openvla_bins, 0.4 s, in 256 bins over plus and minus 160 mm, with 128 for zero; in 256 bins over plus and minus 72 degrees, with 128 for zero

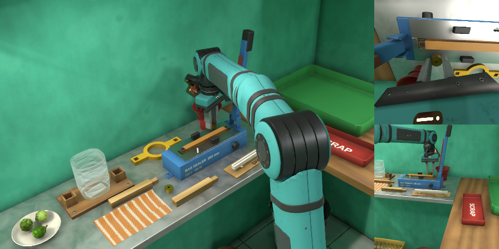R 84 -6 1359, 7 84 53, -59 47 -66, 26. Camera 1656, -7 -84 -53

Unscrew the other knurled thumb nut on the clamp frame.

128 128 128 124 81 98 47
